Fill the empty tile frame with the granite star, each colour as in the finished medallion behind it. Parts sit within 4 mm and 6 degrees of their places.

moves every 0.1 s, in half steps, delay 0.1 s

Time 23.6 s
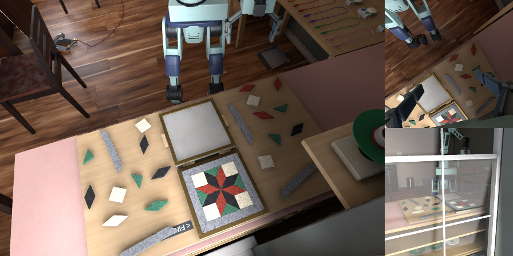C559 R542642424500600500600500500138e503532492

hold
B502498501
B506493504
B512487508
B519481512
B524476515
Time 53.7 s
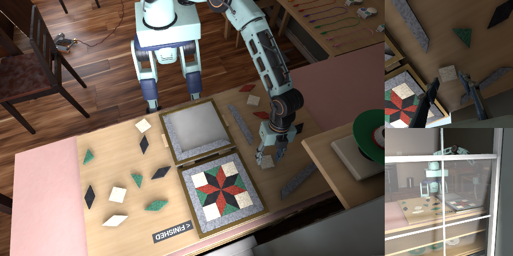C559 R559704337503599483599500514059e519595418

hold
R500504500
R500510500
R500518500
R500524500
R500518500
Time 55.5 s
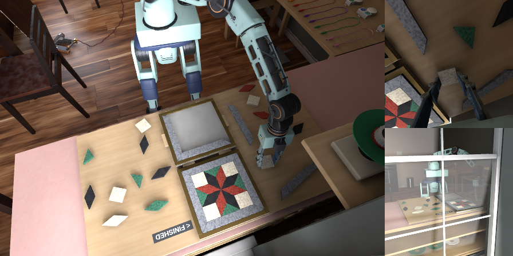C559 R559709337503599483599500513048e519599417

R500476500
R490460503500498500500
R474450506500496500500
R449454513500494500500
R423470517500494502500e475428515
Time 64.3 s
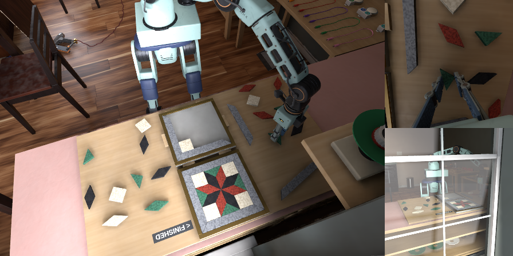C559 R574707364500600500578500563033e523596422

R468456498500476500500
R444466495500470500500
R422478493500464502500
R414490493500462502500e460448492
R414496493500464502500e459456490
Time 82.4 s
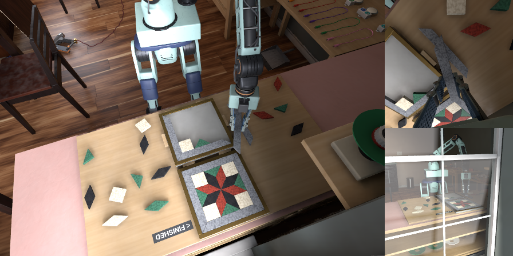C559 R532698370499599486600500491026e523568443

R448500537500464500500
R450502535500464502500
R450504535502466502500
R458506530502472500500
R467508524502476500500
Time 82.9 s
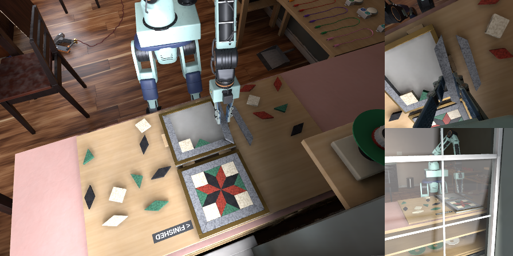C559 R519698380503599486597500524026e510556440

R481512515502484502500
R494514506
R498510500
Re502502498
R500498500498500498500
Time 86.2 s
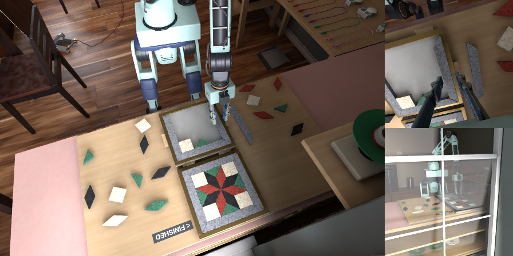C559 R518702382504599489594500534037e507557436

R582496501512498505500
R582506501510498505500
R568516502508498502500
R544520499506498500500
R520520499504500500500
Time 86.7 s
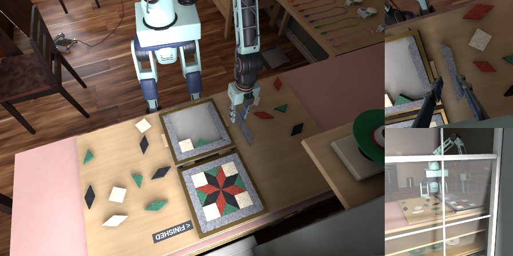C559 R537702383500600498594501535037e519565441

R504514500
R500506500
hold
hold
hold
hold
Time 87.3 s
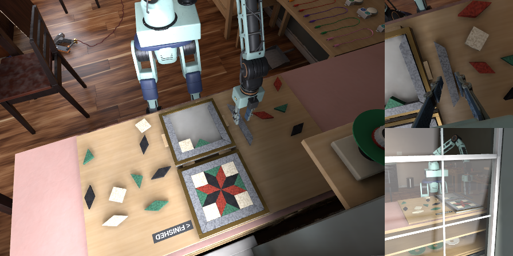C559 R540705383500600500594500535037e521569439

R500504500
R500510500
R500518500
R500522500
R500518498
R500508498
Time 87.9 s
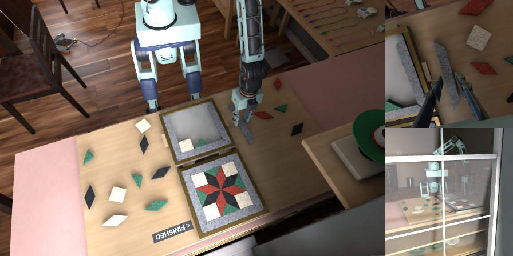C559 R540708383500600500594500535037e522571438

hold
hold
R500500500500500500480
hold
hold
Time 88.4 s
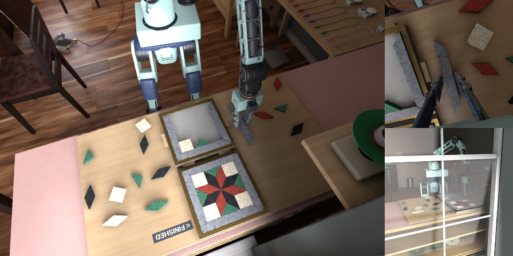C559 R540709382500600500594500535034e522572437

hold
hold
hold
R500498500
R500486500
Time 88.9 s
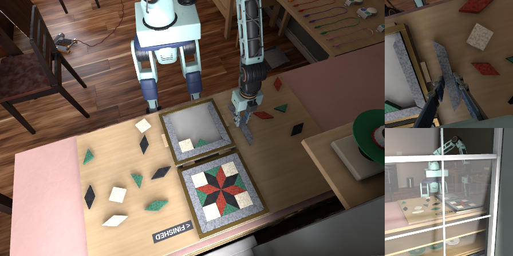C559 R540709382500600500594500535026e522572437

R498470502500504500500
R494464502500512500500
R490466503500522500500e499482522
R478468507500530500500
R465472510500534500500
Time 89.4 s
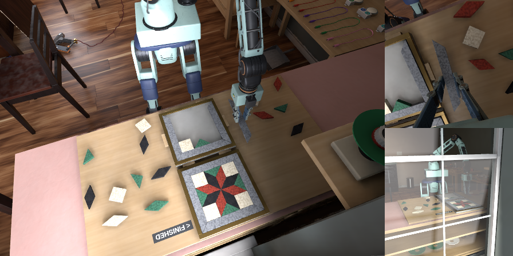C559 R538702383500600500597500523026e521567441

R457480512500536500500
R455488511502536500500
R453494513502534500500
R451498513500534502500
R451498513500536502500
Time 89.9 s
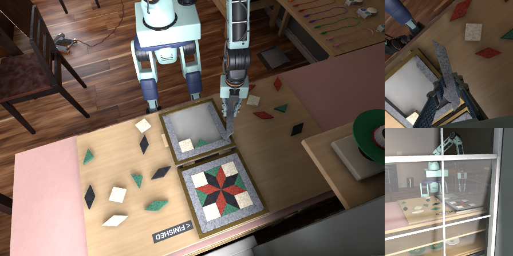C559 R526698386500600500599500490026e517561444

R453500513502536500500
R453500511502536500500
R451500511500536500500e494492504
R451500513500536500500
R451500515500534502500
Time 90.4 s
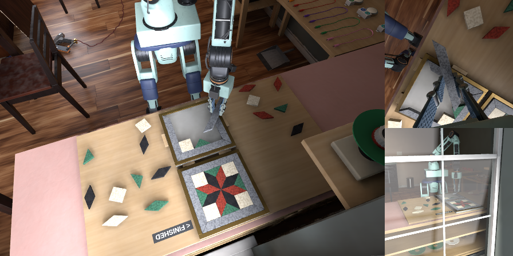C559 R513698390500600500590500456026e514558444

R451500513500536502500
R453498513500536500500
R453498511502534500500
R451500511502534500500
R453502513500536500500
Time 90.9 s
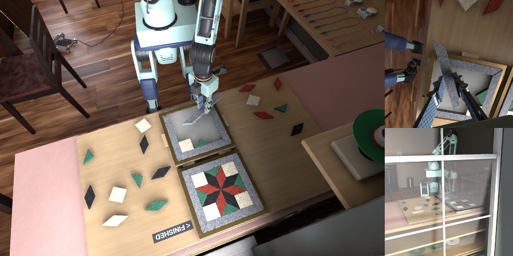C559 R499698394500600500570500429026e511555444

R453500513500536500500
R453500513500536502500
R453504511500534502500
R459508512500530500500e493502486
R469510508500524500500e497506486
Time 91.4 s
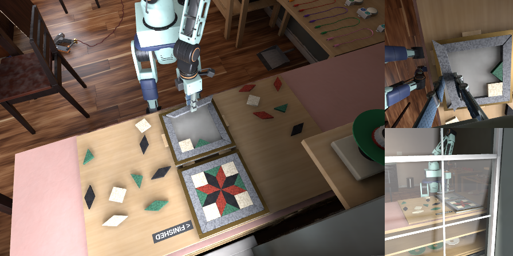C559 R486698397500600500542500409026e507554441

R484512505500514500500e499508486
R494512502500506500500
R498508500
hold
hold
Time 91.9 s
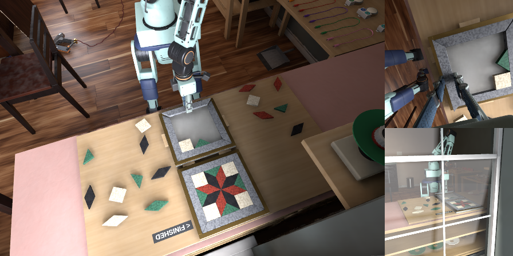C559 R483701398500600500533500406026e507555438

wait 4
R500500500
R502502500500500502500
R502506500
R500508500
R498508500
R500510500
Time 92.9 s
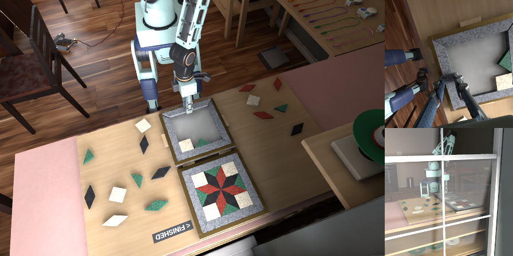C559 R483703398499600500533500406026e508556437

R502510500
R502510500
R500508502
R498504502
R498502502
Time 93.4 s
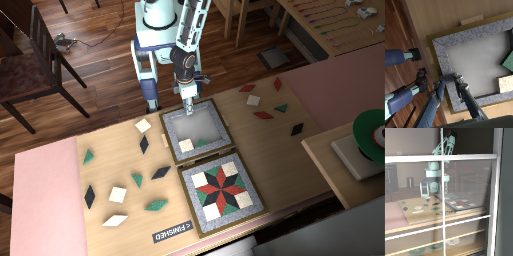C559 R483705398499600500533500406026e507558435

hold
R500500502
hold
hold
R500500502500500500533
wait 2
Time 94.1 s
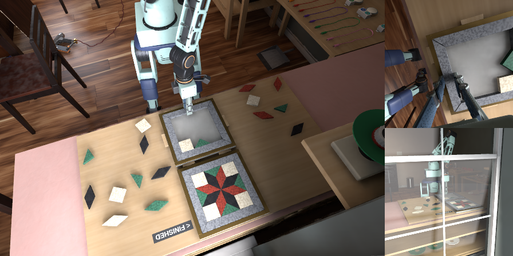C559 R483706399499600499533500406030e507558434

hold
hold
hold
R498492496500498502500
R494478492500496502500
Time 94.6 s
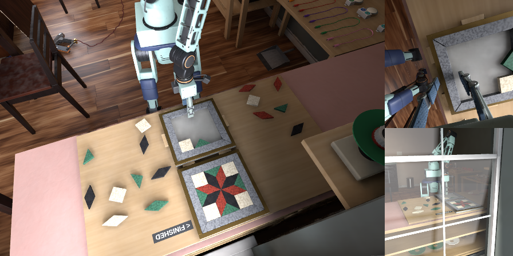C559 R483706399499600500533500406059e507558434

R485474479500490500500
R469478456500484500500
R456486435498480502500
R446494423498476502500
R441498416498472502500
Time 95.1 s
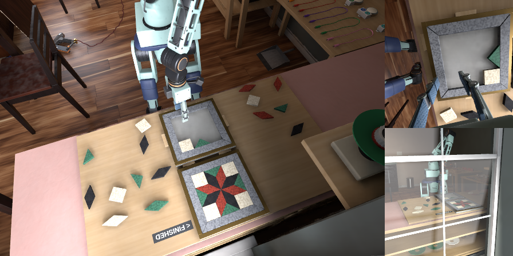C559 R475700387498600499546500411059e504557433

R439500414498472504500e475530448
R439498412498472504500e473532448
R439498414498472502500e467530448
R437500412496472502500
R439500414496472502500
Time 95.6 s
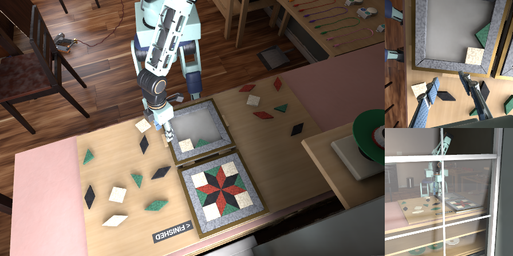C559 R458700364497600497568500427059e496565418

R441498414496472502500
R439498412496472502500
R441500414496472502500
R441500416496472502500
R439498414496472502500
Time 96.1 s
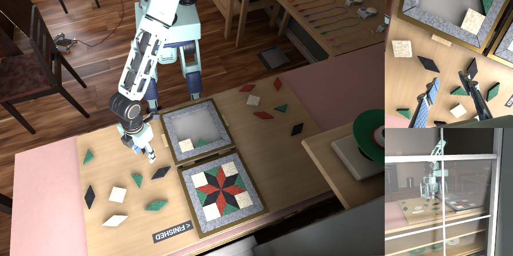C559 R442700340497600494585500448059e483574405

R441500414496474502500
R439500412496472502500e442558465
R441500414496472502500
R446506423496476502500
R456514435496478500500
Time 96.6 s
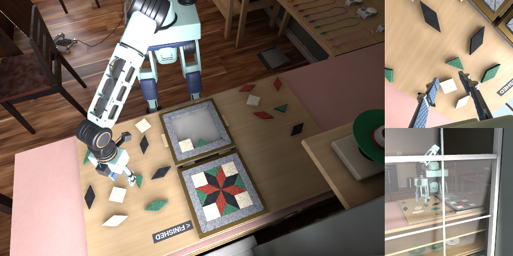C559 R425700317497600492596501472059e466590394

R471518454496484500500
R485518477496492500500
R498514492
hold
hold
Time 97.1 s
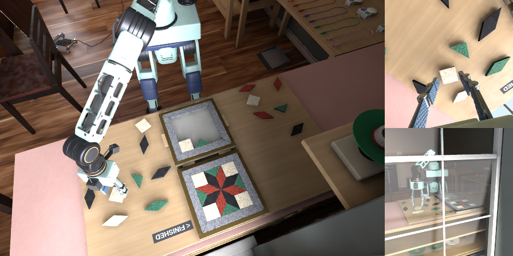C559 R419705309498600490598500482059e455602390

hold
hold
hold
R500504500
R500510500
R500518500
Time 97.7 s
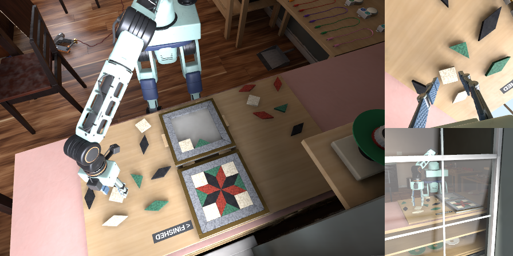C559 R419705309498599490598500481059e455602390

R500522500
R500518500
R500510500
R500504500
hold
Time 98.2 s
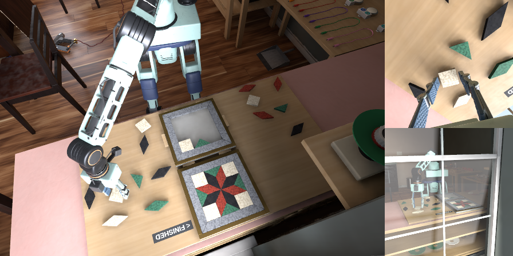C559 R419709309498599490598500481059e454605390

hold
hold
R500500500500500500480
hold
hold
hold
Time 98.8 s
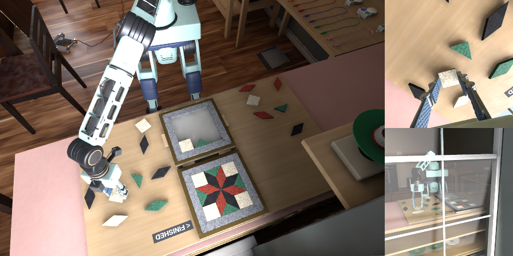C559 R419709309498599490598500481049e454605390

hold
hold
R502490500
R502474502
R506458508500496500500
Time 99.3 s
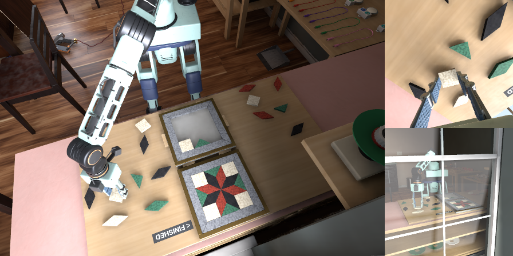C559 R419708309498599490598500481048e455604390

R517450523500492500500
R531456544500488500500
R546472567500486500500e558418529
R555486581502484500500e558420535
R559494586502484502500
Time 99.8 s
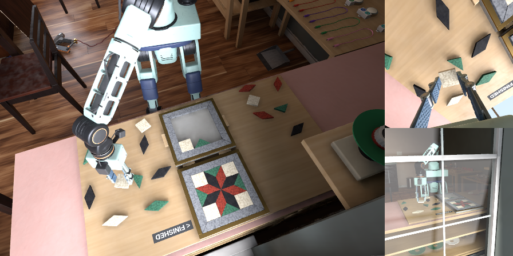C559 R427698320499599488600500491048e464586395

R559500588502484500500
R559502588502484500500
R557502586504484500500
R559502586504484500500
R559500584502484498500
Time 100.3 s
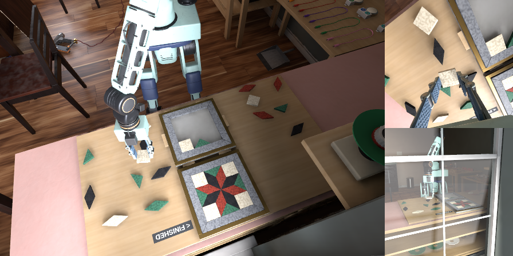C559 R444698344500599489600501507048e474567406

R559500586502484498500
R559500586502484500500e519460543
R557502584502486500500e520464541
R557502584502486500500
R557502584502484500500
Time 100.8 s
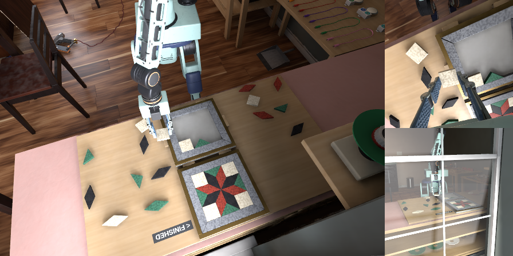C559 R461698367502599489598500522048e478555418

R556504577502484500500
R546508565502488500500
R529512544502492498500
R513516523
R504514506500498498500
